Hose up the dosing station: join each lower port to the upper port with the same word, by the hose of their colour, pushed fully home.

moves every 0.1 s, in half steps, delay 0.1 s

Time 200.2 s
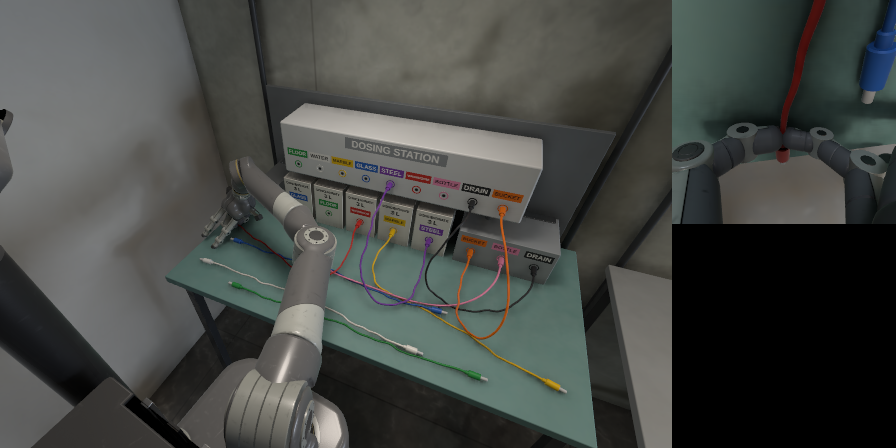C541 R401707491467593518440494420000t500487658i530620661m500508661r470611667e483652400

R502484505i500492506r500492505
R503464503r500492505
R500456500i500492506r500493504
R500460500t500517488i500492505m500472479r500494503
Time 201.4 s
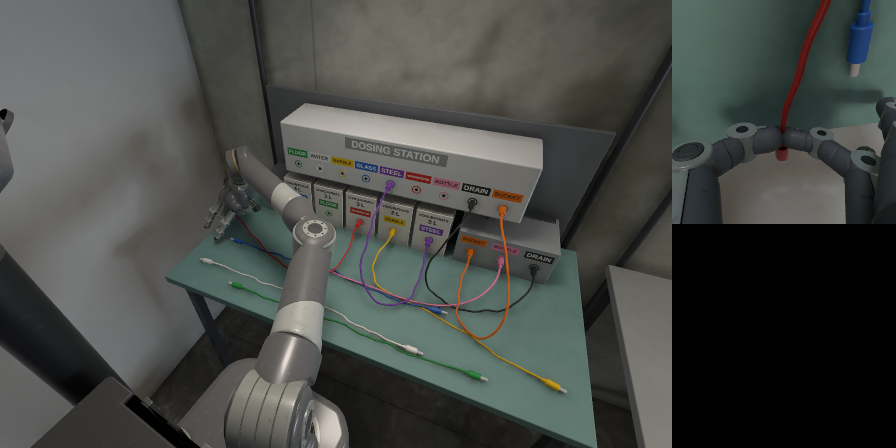C541 R402698492468593520440496420000t500487658i530600675m500508661r470595677e483646400

R533436488502508505500r500500499e550482490
R544420482505512509500i500497501r500501499e571480486
R557416478504514510500t500511493m500481488
R560414475504516512500i500497501r500501500
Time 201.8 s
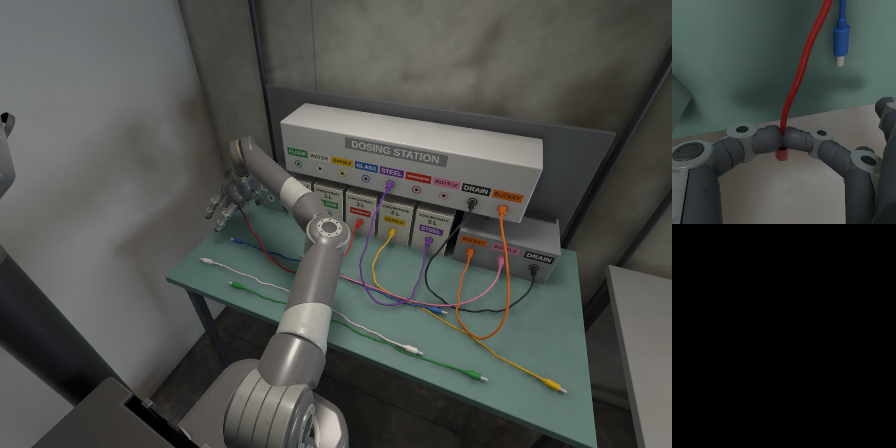C541 R408685489465591524435495424000t500487658i530598675m500508661r470594676e494643398

R563414474505516513500t500513491i500498501m500478485e581482473
R565416473506516511500t500515490m500475482e575486471
R565418475506516511500t500517488m500473479e570484468
R563418474506516511500t500519487m500470477e564480466
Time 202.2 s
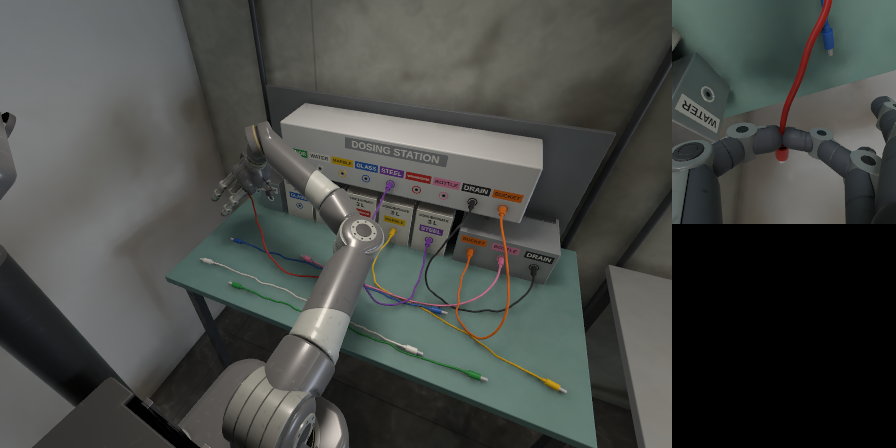C541 R422665483461586533426492433000t500487658i530595676m500508661r470595676e512638392

R565420473506516511500t500521485m500468473e564482462
R568420472507516509500t500520487i500499500m500469476r500499500e559486462
R570422473507518509500t500520486m500469475e555488462
R571428471507518509500m500468474
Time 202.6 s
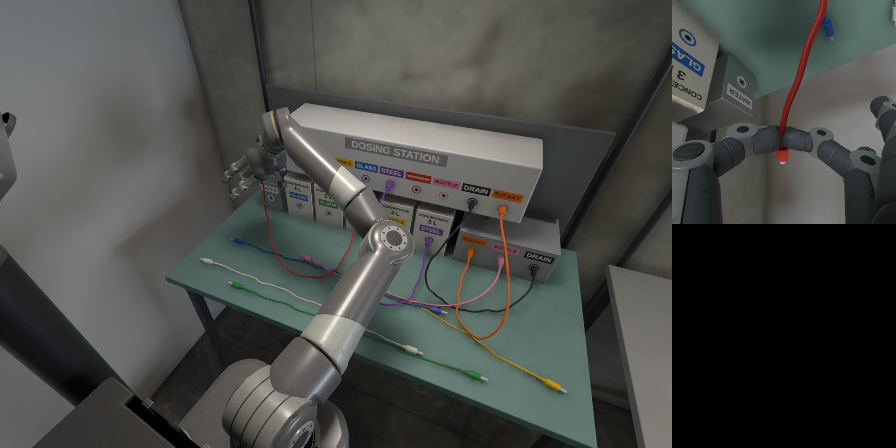C541 R438645477459579545418489444000t500487658i530594677m500508661r470594676e529634381

R576434469507520509500t500521485
R581438467505520509500t500519487m500469476e552488452
R586446466503522508500t500516489i500499501m500473480r500499501e551494450
R590456466504522506500t500518488m500471478r500500501e551494445
